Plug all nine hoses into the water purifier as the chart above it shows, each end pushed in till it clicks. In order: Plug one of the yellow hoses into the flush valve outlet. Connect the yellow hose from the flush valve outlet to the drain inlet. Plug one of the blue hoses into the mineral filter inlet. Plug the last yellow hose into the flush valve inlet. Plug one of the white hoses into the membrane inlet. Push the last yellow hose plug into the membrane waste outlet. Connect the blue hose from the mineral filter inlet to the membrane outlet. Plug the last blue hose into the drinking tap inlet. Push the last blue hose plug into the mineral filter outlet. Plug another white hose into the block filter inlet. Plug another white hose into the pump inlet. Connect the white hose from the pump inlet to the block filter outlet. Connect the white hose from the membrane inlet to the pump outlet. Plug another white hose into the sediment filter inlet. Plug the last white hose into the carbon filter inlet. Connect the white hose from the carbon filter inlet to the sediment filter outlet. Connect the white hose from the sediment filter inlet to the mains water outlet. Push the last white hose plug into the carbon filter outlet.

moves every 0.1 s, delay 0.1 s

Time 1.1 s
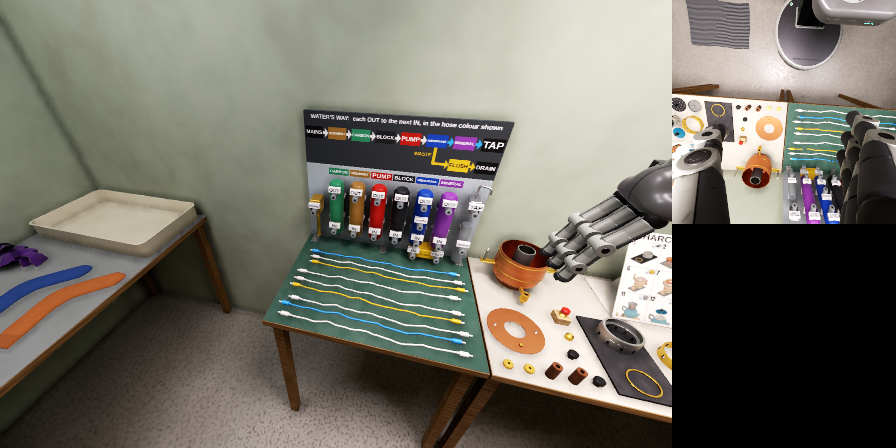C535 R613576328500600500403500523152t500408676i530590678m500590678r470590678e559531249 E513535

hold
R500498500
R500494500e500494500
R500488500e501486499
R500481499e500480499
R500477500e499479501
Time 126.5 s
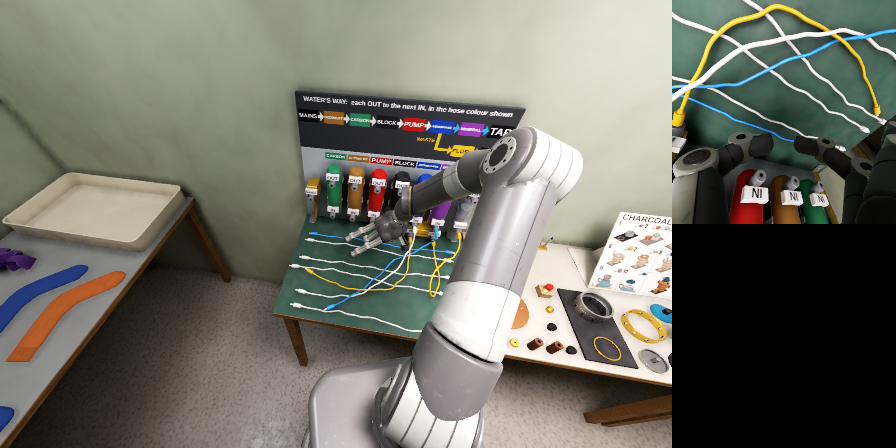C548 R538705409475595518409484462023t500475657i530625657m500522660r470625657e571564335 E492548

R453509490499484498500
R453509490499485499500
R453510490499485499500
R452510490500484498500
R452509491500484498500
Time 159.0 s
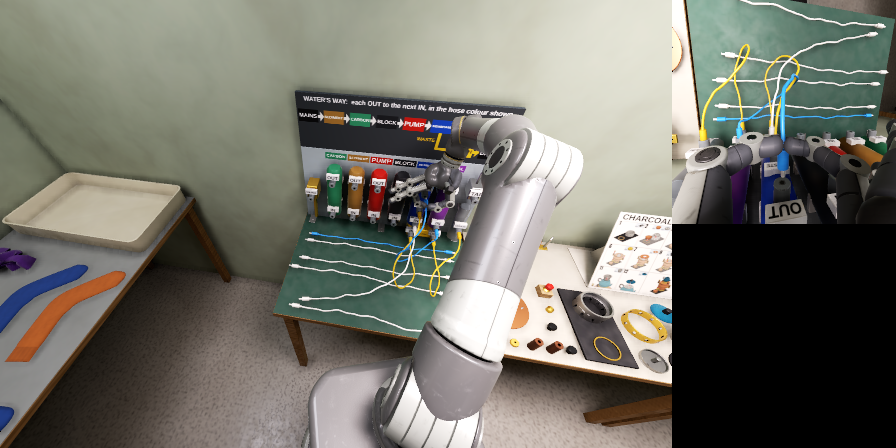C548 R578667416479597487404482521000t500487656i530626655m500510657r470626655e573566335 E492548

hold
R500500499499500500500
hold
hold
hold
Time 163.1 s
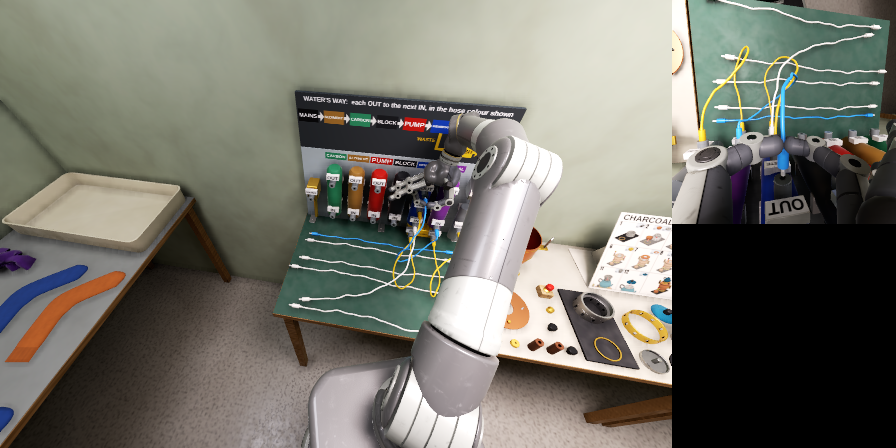C548 R578668418479596484404483523000t500487656i530626655m500510658r470626655e572570338 E492548

R499500496
hold
hold
hold
hold
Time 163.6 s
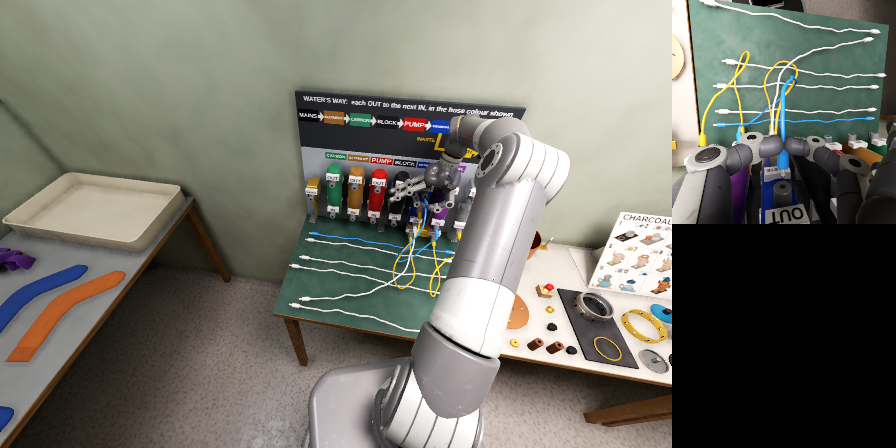C548 R578667417479596483404483522000t500487656i530626655m500510658r470626655e572568337 E492548

hold
R501496502499501500500
R502493505498501500500
R502495507
R501499507
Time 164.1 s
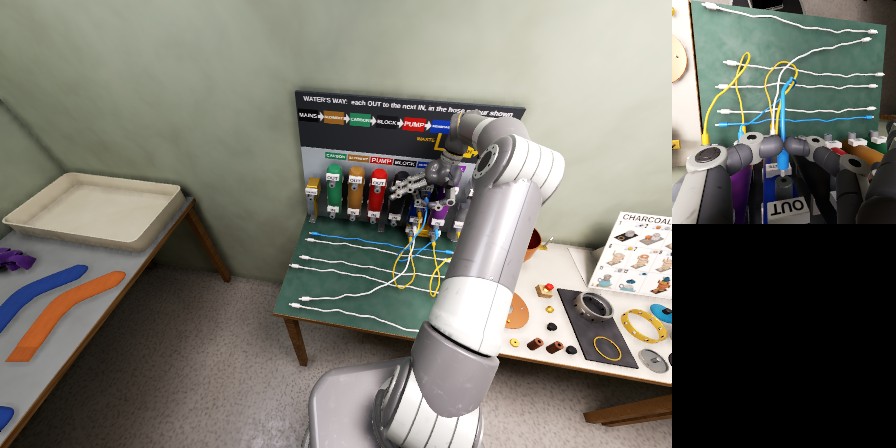C548 R578665418479596482404483524000t500487656i530626655m500510658r470626655e572569338 E492548

R501502505
R500503503
R500504503
R500503503
R500501503
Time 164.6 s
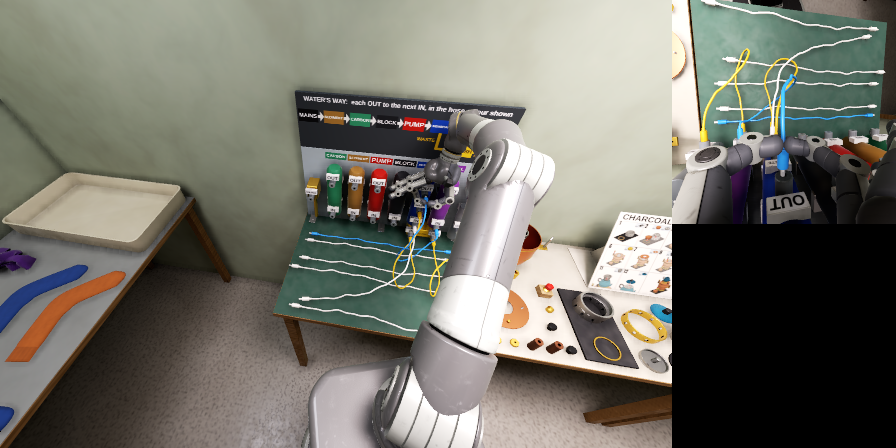C548 R578667420479596482404483524000t500487656i530626655m500510658r470626655e572573341 E492548

R500499502
R500499502
hold
hold
hold
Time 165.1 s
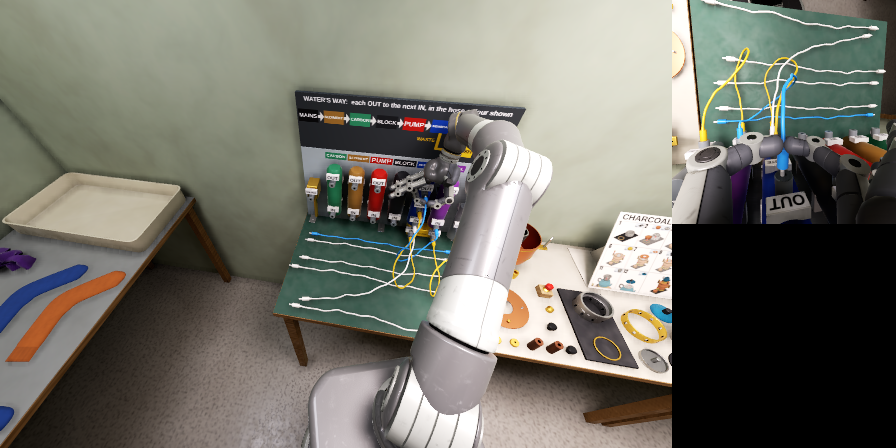C548 R578667421479596482404483524000t500487656i530626655m500510658r470626655e572574341 E492548

R501499503
R501498504
R501498505
R501499507
R501499509
R502499511
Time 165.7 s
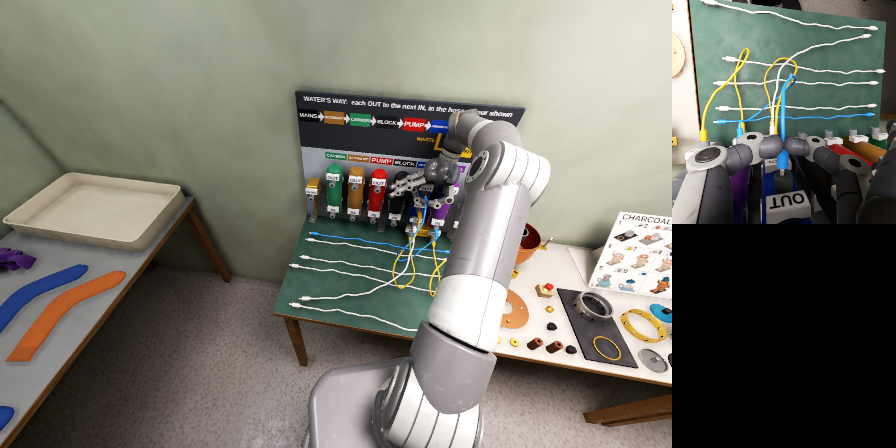C548 R578667422478596481404483524000t500487656i530626655m500510658r470626655e572574343 E492548

hold
hold
hold
R502499511502499500500
R502500512503499499500
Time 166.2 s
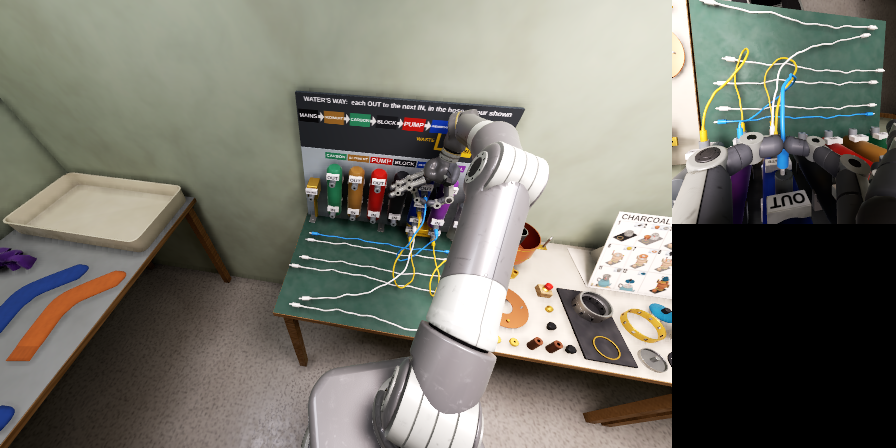C548 R579667422478596482405483524000t500487656i530626655m500510658r470626655e572575343 E492548

hold
R502499514
hold
hold
hold
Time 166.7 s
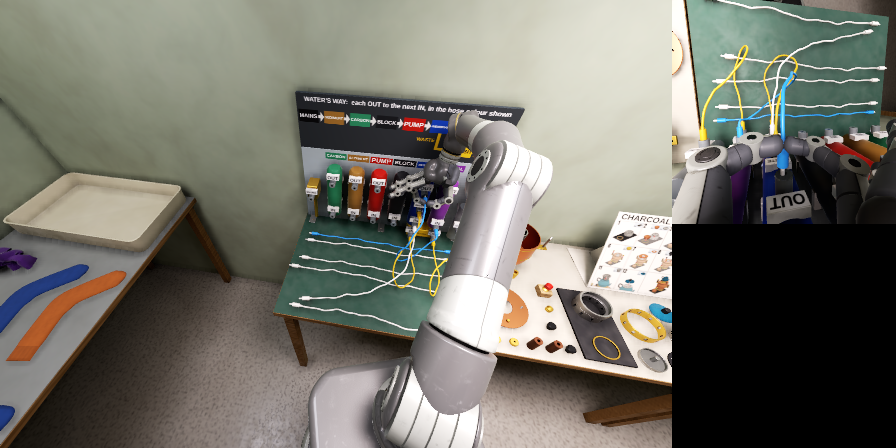C548 R579667423479596484405483524000t500487656i530626655m500510658r470626655e572574343 E492548

R501499507
R500499502
R499500499
R498500498
R499500498
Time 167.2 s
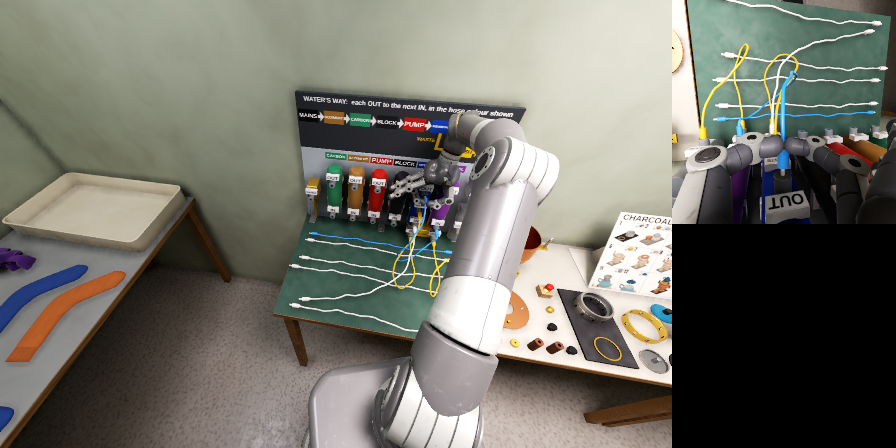C548 R578667421479597484404483523000t500487656i530626655m500510658r470626655e572571339 E492548

hold
hold
hold
hold
hold
R501500501
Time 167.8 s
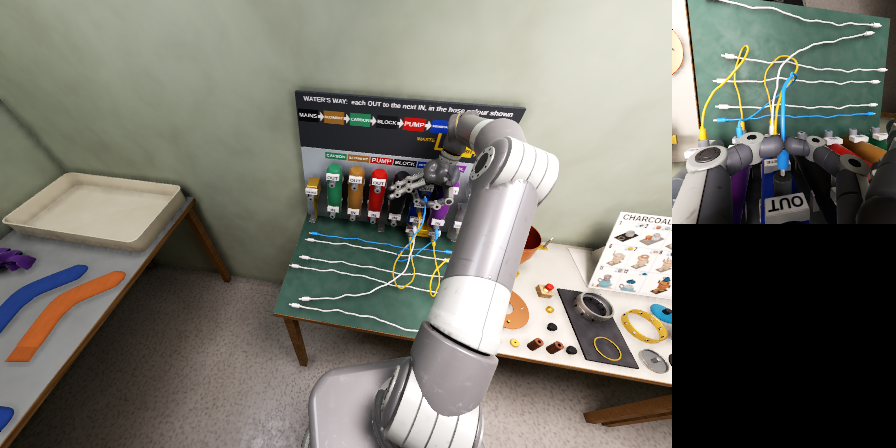C548 R578667420479596484404483523000t500487656i530626655m500510658r470626655e572571339 E492548

hold
R501500502
R500500502
R500500502
R501499502
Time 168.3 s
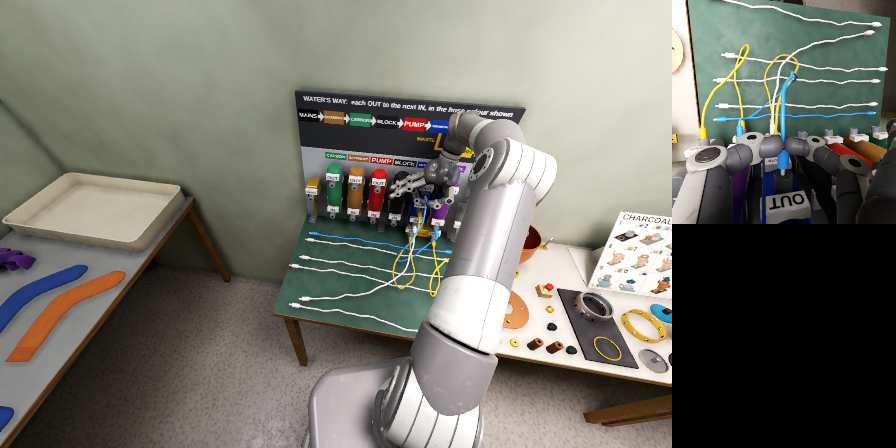C548 R578667421479596484404483523000t500487656i530626655m500510658r470626655e572572340 E492548

R501499502
hold
hold
R501499503
R501499505
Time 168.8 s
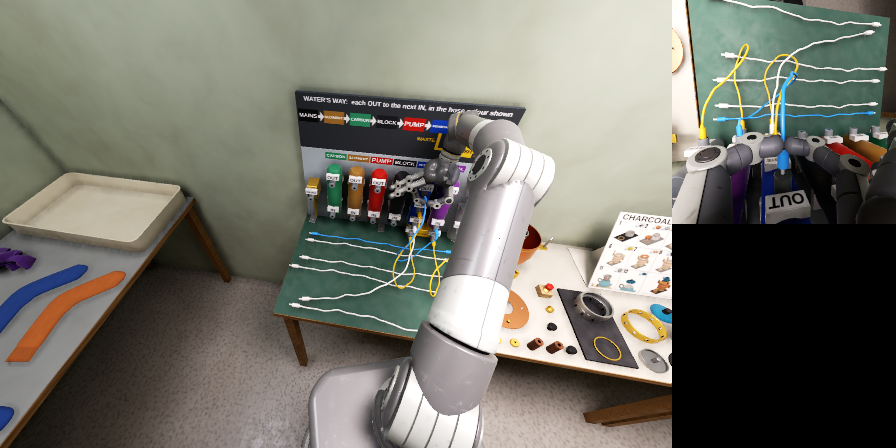C548 R578667422479596484404483523000t500487656i530626655m500510658r470626655e572573341 E492548

R501499506
R501499507
R501499507
R501499506
hold
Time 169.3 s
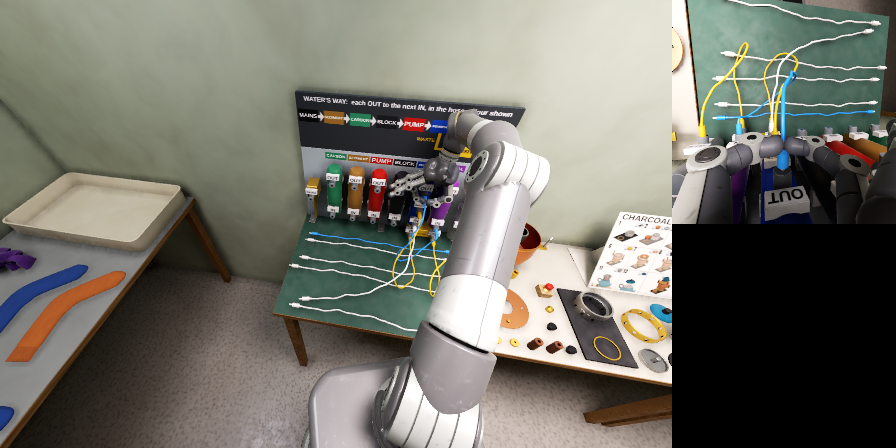C548 R578667423479596484404483523000t500487656i530626655m500510658r470626655e572574342 E492548

hold
hold
R501499503t500489502i500499502m500511502r500498502
R501500500t500486502m500515502
R500500500t500485503m500517503
Rt500491502m500508502
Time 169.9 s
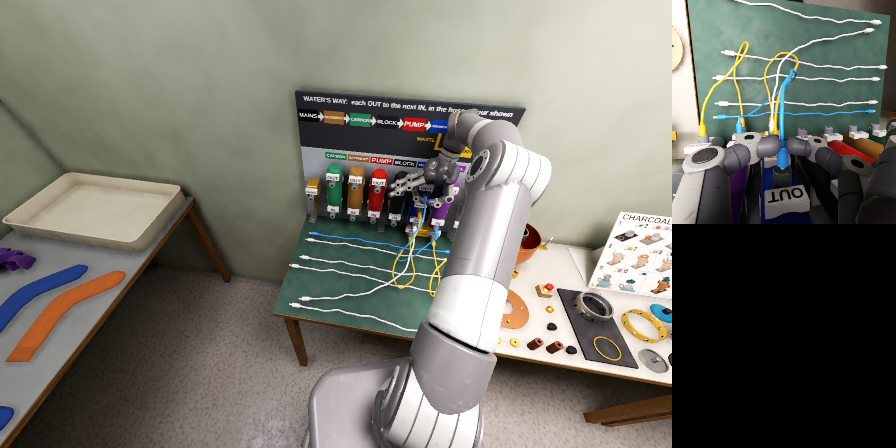C548 R579667423479597484404483523011t500482657i530626656m500516659r470625656e572574341 E492548

Rt500499500m500499500
R500500499t500502500
Rt500503500
hold
hold
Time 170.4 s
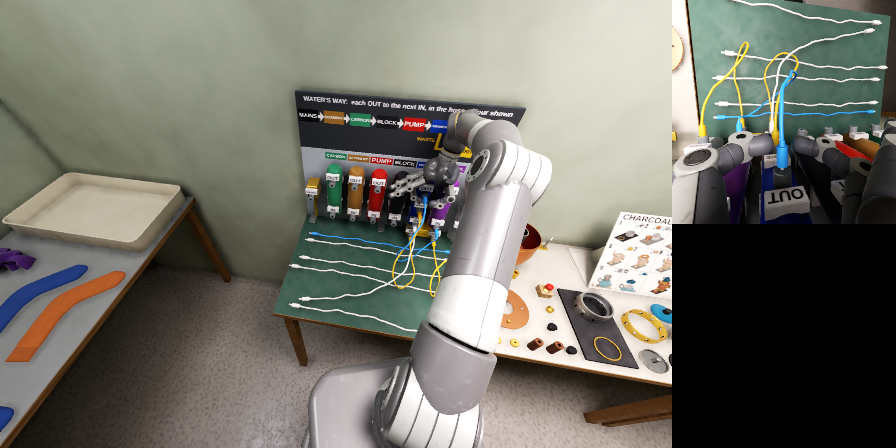C548 R578667423479596484404483523022t500476658i530625657m500521660r470624657e571574341 E492548

hold
R501500500501500500500
R501501500507500499500
R500502499514501498500
R500501498517502497500
R500501499517501496500
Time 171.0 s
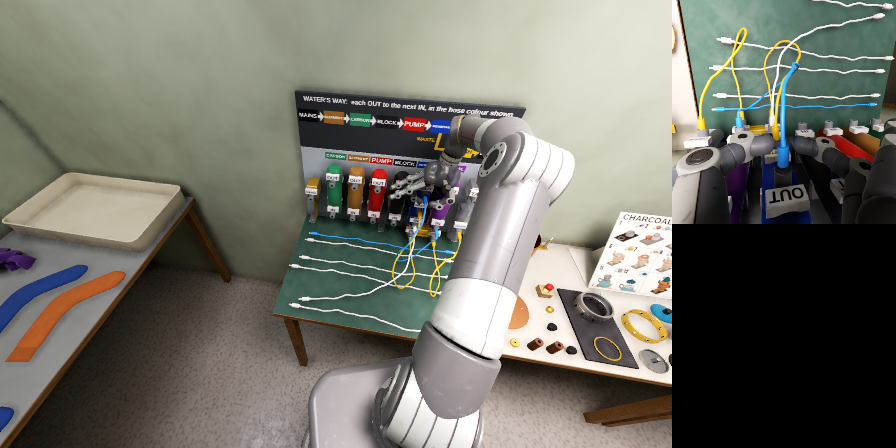C548 R579668423481598497404482522021t500477658i530625657m500521660r470624657e573567336 E492548

R500502500517501497500
R499503500517501497500
R500502499517501497500
R500502499516501497500
R501502499510501498500
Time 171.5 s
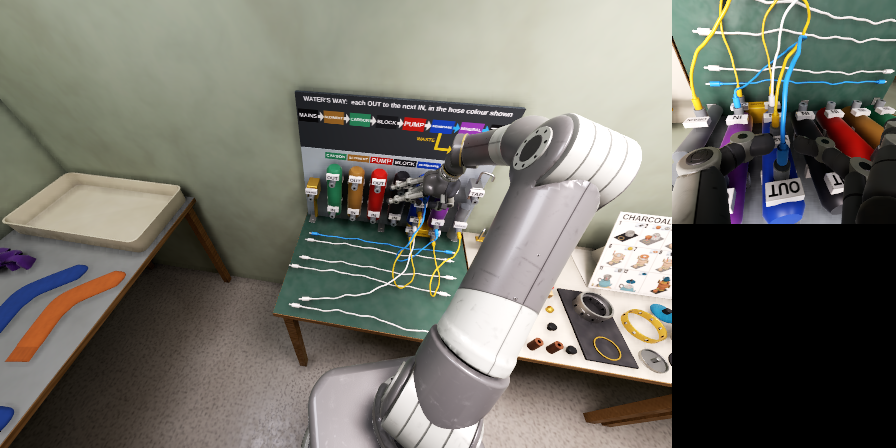C548 R579669424488595528403482518021t500477658i530625657m500521660r470624657e574553322 E492548

hold
hold
R500500500
Rt500503500m500496500
Rt500504500m500495500
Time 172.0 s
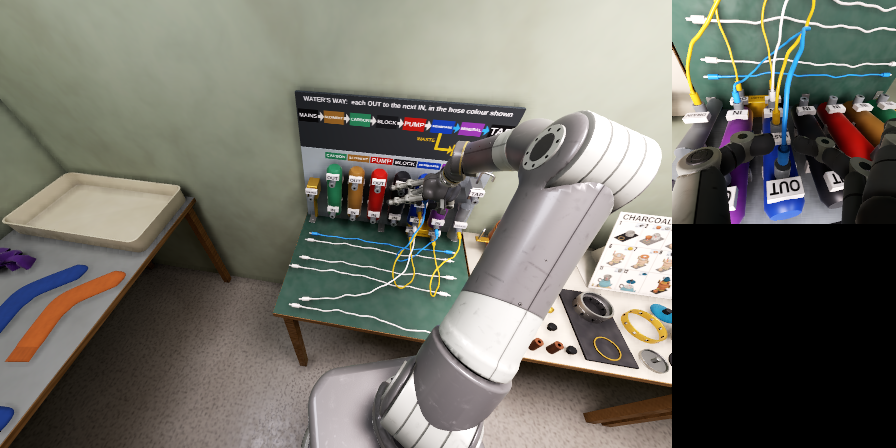C548 R579670424489594534403482518021t500477658i530625657m500521660r470624657e574551318 E492548

Rm500495500
Rt500504500m500495500
Rt500504500m500495500
hold
Rt500504499m500500499
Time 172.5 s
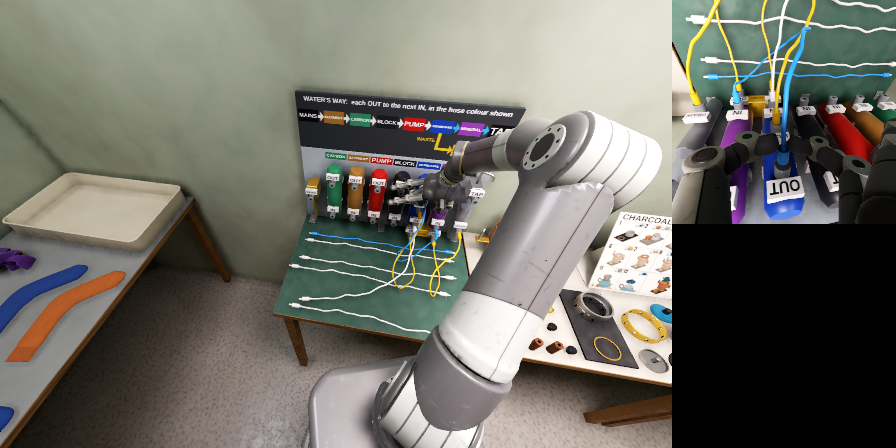C548 R579670424489594534403482518009t500482659i530625657m500514661r470624657e574551318 E492548

Rt500502498i500499501m500494497r500498502
Rt500505496i500494505m500489494r500494505
Rt500503497i500492507m500491495r500493506
Rt500504497i500493506m500492496r500492506
R501498502t500504498i500492506m500493497r500492506
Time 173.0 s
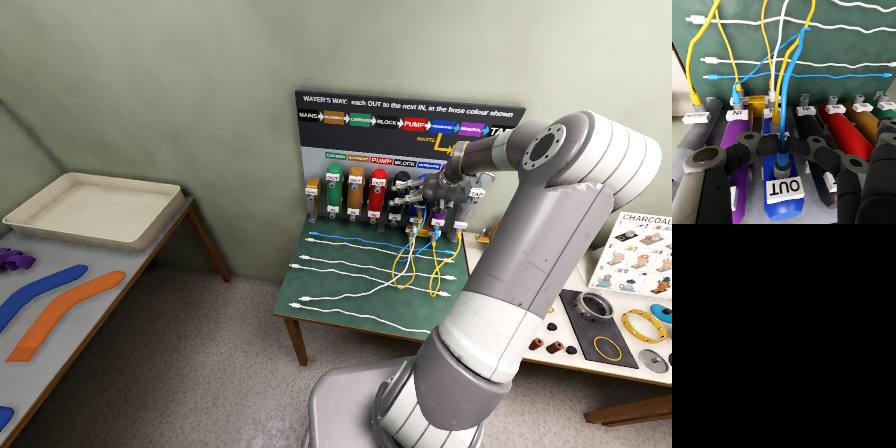C548 R579670423489594534403482517004t500484657i530619662m500511659r470619662e574551318 E492548

R501498504i500491506r500492506
R501498507i500493505r500492505
R501498510i500492505r500492505
R502498512t500505498i500492505m500492496r500492505
R502498515m500491496r500492505
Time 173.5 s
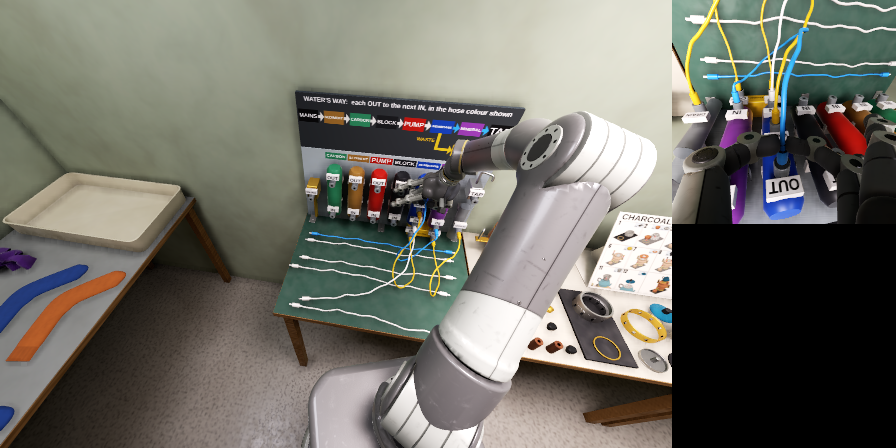C548 R579669425489594533403482518004t500484657i530607670m500511659r470606671e575552320 E492548

R503498517i500495503m500490496
R503499517t500506497m500489495
R503498515r500498501
R503498514
R502498508i500499500
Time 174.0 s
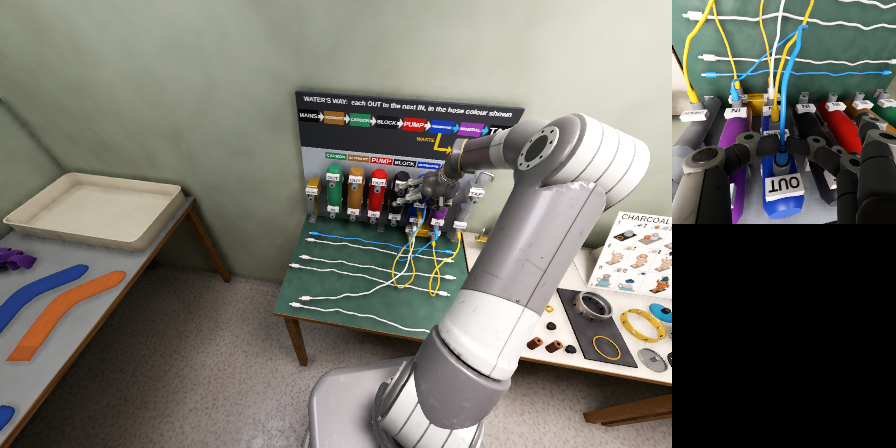C548 R579669427488594533403482518004t500484657i530601674m500511658r470602673e575553322 E492548

R502498501
R501499498
R501499496t500507497i500497501r500497501
R500499496t500506498m500491496
Rt500505498i500496501m500492496
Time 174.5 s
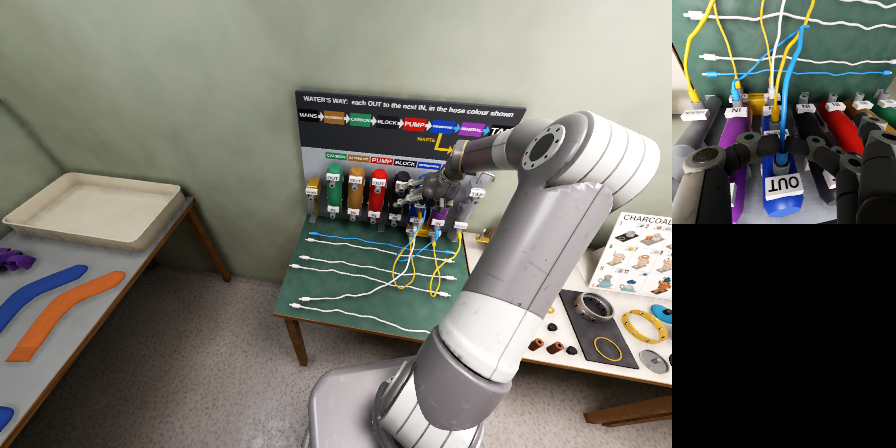C548 R579669424489593534403482518003t500484657i530598675m500510659r470601673e574551318 E492548

Rt500504498i500497501m500494497r500495502
Rt500503499i500499500m500495498
Ri500504499m500496498r500498501
Rt500502499i500508496m500497499r500502499
Ri500509495r500504498
